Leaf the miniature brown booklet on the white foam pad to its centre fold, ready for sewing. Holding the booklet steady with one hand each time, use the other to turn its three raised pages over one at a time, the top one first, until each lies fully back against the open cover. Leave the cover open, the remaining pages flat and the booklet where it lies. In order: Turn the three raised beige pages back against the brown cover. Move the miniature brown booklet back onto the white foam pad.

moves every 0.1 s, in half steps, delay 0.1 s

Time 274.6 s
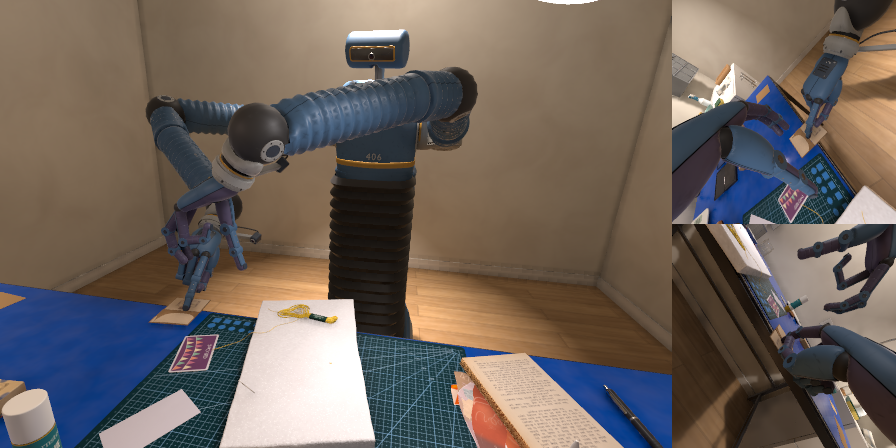C517 R432591409477589460509461408000t535590607i530617642m505531567r491529561e371498538 L453558385499600500598501479090t515511644i523406642m506407642r491469571e569484454

R502498503 L450516519500492500500e452556508
Ri500497501 L446532527500492500500e451562509
L450540529500492500500e455566508
L462550530500492500500e470568506
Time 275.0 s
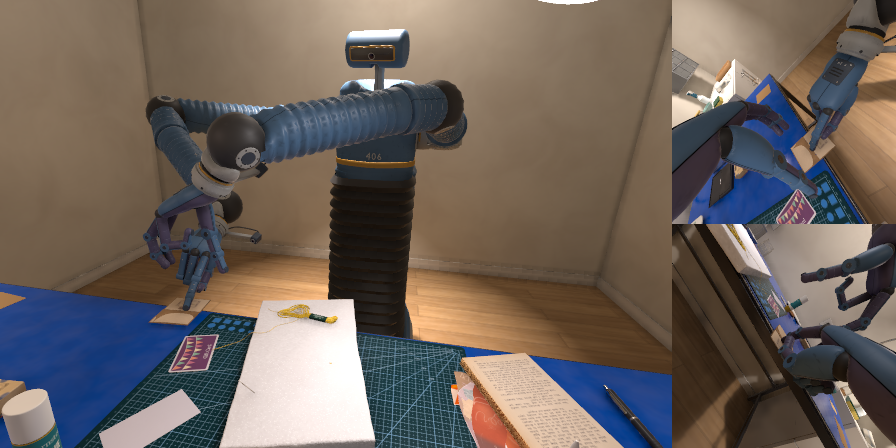C517 R432591409477589460509461408000t535590607i530618642m505531567r491529561e371498538 L442563389500600500599500483090t515511644i523406642m506407642r491469571e562492455

L475554531500492500500e484568501
L487548528498492501500e496560498
R504498502 L496544527498494501500e499554496
L498532523500496500500e501546502
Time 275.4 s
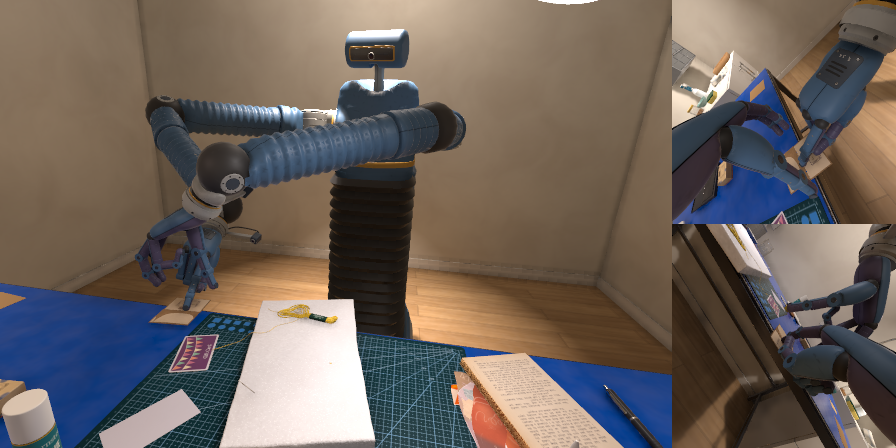C517 R432591409477589460509461408000t535590607i530618642m505531567r491529561e371498537 L436575395500600500599500489090t515511644i523406642m506407642r491469571e562503454

Ri500497502 L501528519500496500500e501546502
R501498502 L503516512e498538501
L506510508e494532502
R501498502 Le489522505
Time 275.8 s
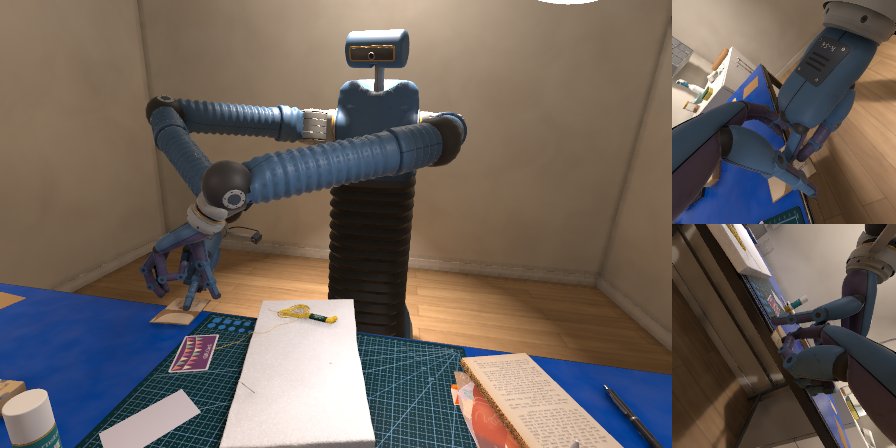C517 R432591409477589460509461408000t535590607i529619642m505531567r491529561e371498538 L435581398500600500600500492090t515511644i523406642m506407642r491469571e564510453

Ri501497501
hold
hold
L499502503500498500500
